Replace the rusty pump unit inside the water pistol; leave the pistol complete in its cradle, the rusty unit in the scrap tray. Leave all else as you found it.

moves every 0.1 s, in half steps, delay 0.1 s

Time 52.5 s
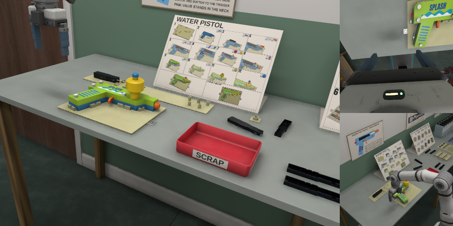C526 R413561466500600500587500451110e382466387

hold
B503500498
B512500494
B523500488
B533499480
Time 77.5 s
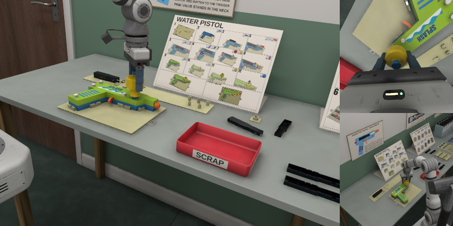C526 R480582456501600501460500592056e419470410

hold
hold
R500500500500508500500
R500500500500544500500
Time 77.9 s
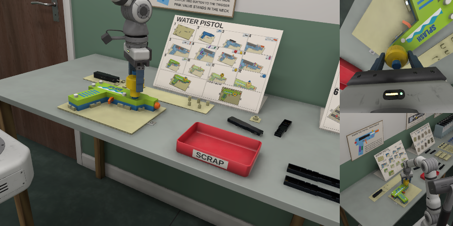C526 R480582456501600502460499592064e419470410

R500500500502584501500
R500500500502604501500
R500500500501606503500
R500500500501606503500
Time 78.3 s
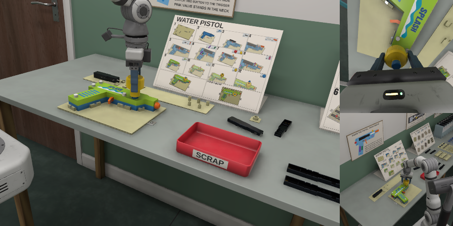C526 R480582456501600502521498598064e419470410

R500500500502608501500
R500500500500608500500
R500500500501606503500
R500500500501606503500
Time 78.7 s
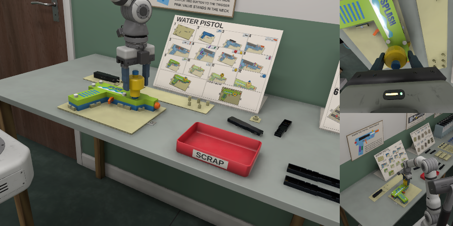C526 R480582456501600501585498553064e419470410

R500498500502600501500
R500498500500562500500
R500500500500522500500
hold
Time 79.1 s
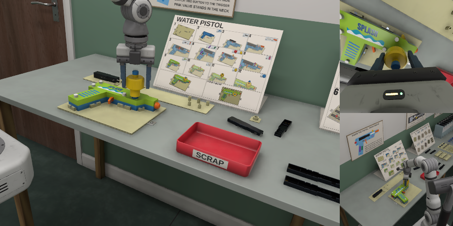C526 R480582456501600501600499498064e419470410

R498500499500500500480
hold
hold
hold
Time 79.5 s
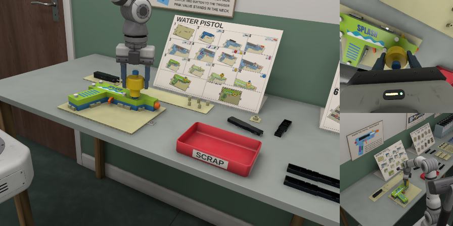C526 R480582456501600501600499498056e419470410

R504500500500492500500
R504498500500460500500
R504498500499424497500
R504498500499406497500
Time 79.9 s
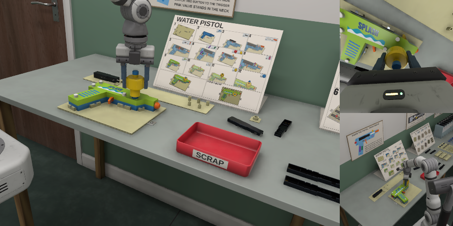C526 R480582456501600501598499518056e419470410

R504496500499402497500
R504496500499402497500
R504496500499402497500
R504496500500402496500
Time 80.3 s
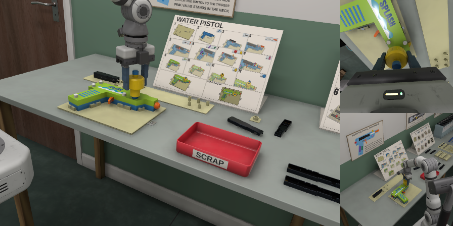C526 R479582456500600502563499578056e419470410

R504496500498404495500
R506494501498404495500
R506494501500408496500
R504496502500442496500
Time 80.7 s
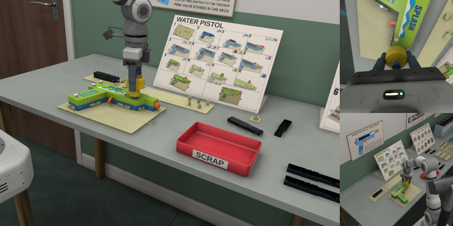C526 R480582456500600501497499600056e419470410

R504498502501478498500
hold
hold
R504478500
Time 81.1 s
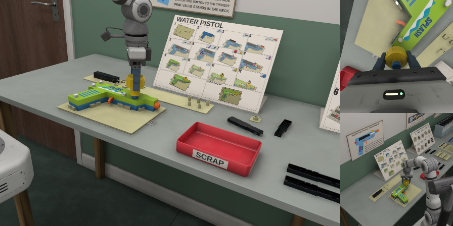C526 R480581456500600501479499598056e419470410

R503458495
R495458468
R488474437
R488498416
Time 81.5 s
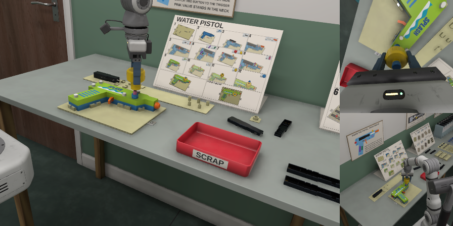C526 R479575452501600502479499598056e414467404

R486520411498500499500
R490548425
R493566446
R497568471
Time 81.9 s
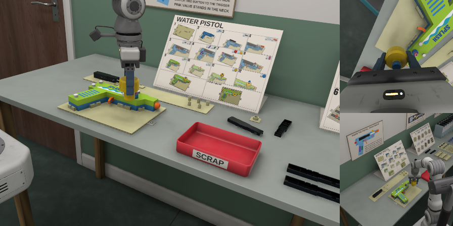C526 R477581435501600502479499598056e413466399

R498556490
R501540498
R502528501
R500514500
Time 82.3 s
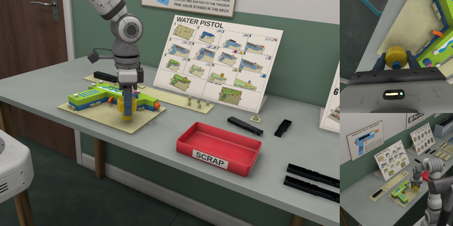C526 R477593432501600501479499598056e418468402

hold
hold
R500502500500500500512
hold
hold
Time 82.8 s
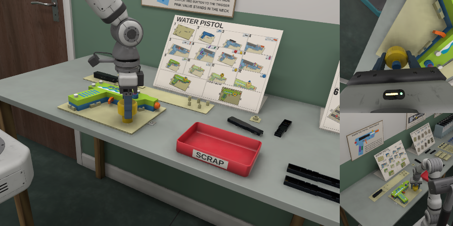C526 R477593432501600501479499598056e419468402

hold
hold
hold
R500486500
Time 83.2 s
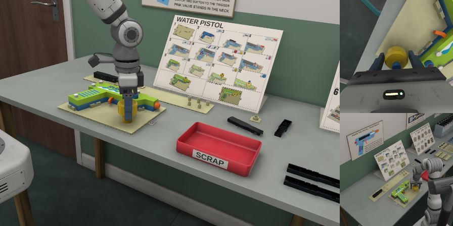C526 R477593432501600501479499598068e419468402

R498464499
R497438501
R497414501
R498418508500516500500
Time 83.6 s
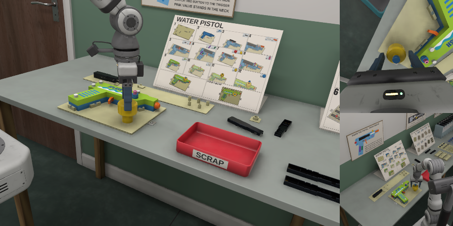C526 R476581433501600501479499598068e411465398

R495448518502542501500
R494478528501566503500
R494494533501578503500
R493502535502582501500
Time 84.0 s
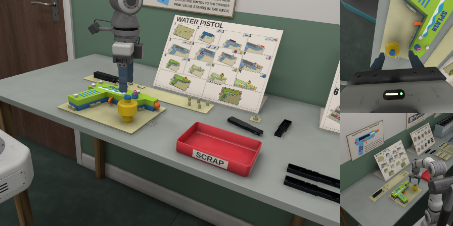C526 R475574438501600501522499597068e408465398

R494504537502584501500
R494502537502584501500
R492502536502584501500
R492502536502586501500
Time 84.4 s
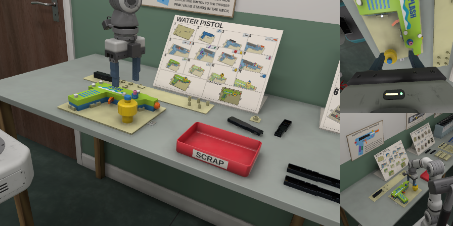C526 R473575447502600502580498559068e409465401

R492502536501586503500
R493504535501584503500
R495504536502584501500
R494508533502584501500
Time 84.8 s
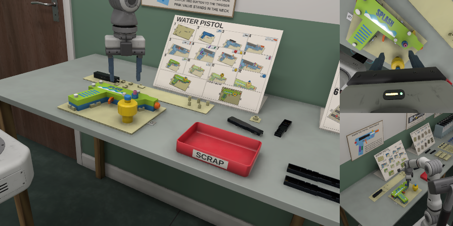C526 R472575453501600501600499508068e411466404

R494514528502582501500
R497526523502570501460
R497540514502550501460
R499538506502528501460
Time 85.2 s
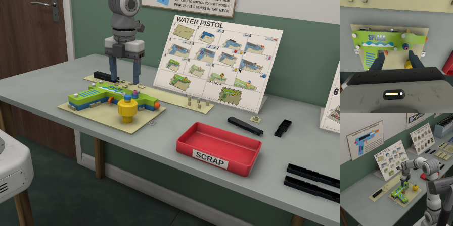C526 R471581458501600502591500458062e414468408

R499518502500512500460
hold
hold
R500500500
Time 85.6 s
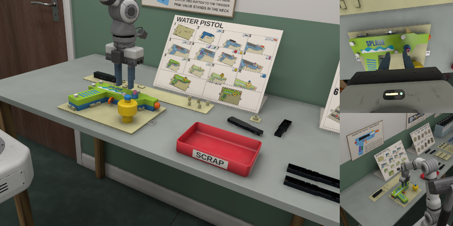C526 R471583459501600501588499453026e415469409

hold
hold
R498514499499500502500
R496526498496500503500
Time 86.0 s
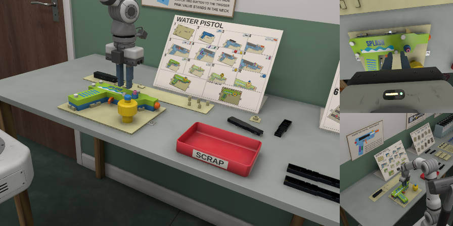C526 R471585458500600501588500453022e415469410

R498532499
R498526499
R499516497
hold
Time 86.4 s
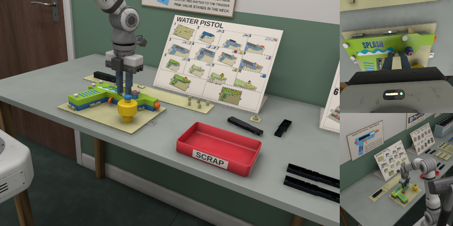C526 R471590458500600500588500453022e418470412

R500500500
R500500500500500500478
hold
hold
R500498500
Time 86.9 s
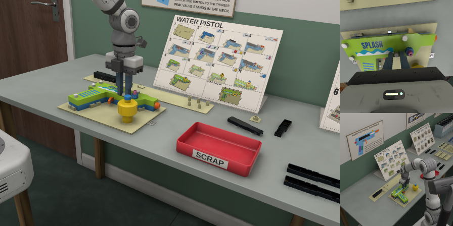C526 R471590458500600500588500453012e418470413

hold
hold
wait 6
R500472500
R504446502
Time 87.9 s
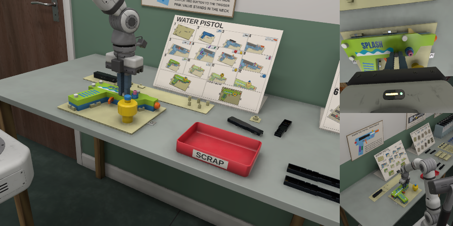C526 R471588458500600500588500453012e417470412

R526436507
R553446515
R581472523
R597496527
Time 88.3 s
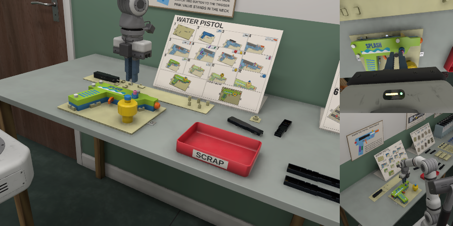C526 R481577461500600500588500453012e420471412

R605510529
R607510530
R605508529
R605508529
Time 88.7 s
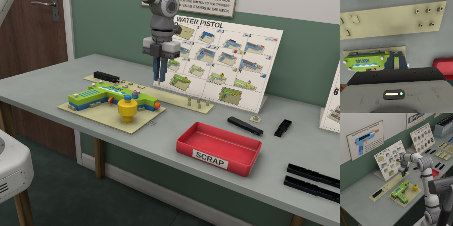C526 R504579468499600500588500453012e436481420

R605510529
R603510528
R600518529
R592526527
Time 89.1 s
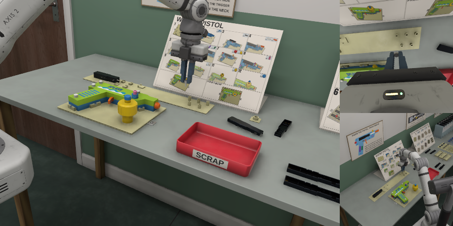C526 R526581474499600500588500453012e452496427

R560540516
R524548506
R504530502
hold
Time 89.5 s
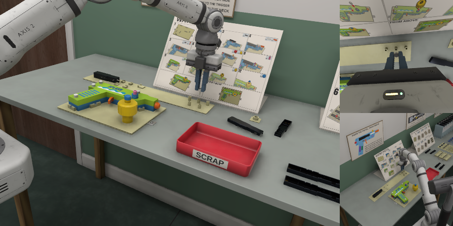C526 R534590477500600500588500453012e459506430

R500500500
hold
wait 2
R499508502
R499516502
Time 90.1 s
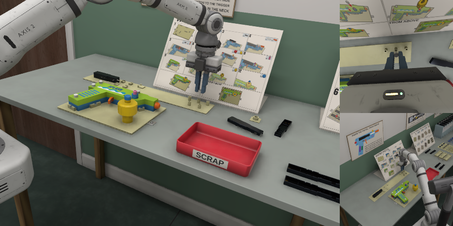C526 R535590477500600500588500453012e459506430

R499520502
R497516501
R497510501
hold
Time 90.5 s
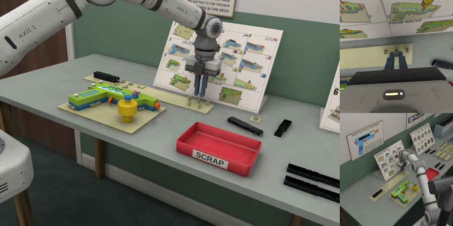C526 R534594477500600500588500453012e459507430

hold
R499508502
R499514502502500501510
hold
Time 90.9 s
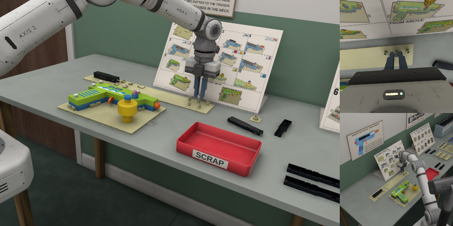C526 R534595477500600500588500453012e460507431

R497504501
hold
R501496498
R501478498
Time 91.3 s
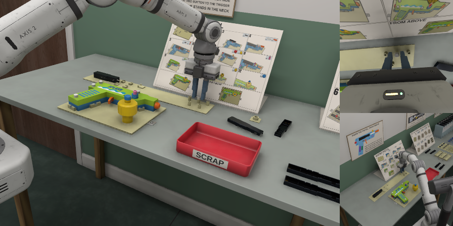C526 R534596477500600501588500453022e460507431

R496456498
R473442495
R447440490
R423458484
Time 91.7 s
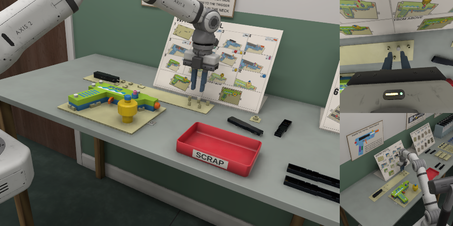C526 R528585476500600501588500453022e454499428

R409478479
R405490479
R402488479
R403488478
